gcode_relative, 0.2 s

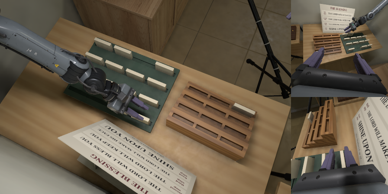R 344 -327 116, 71 30 -64, 39 -92 0, 32. L 438 115 407, -5 -78 -63, -100 2 5, 94. Base. Camera 587 -453 998, -30 19 -94, 66 75 -6

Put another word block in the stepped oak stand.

T1 G91 G1 X-3.1 Y-3.6 Z-17.6
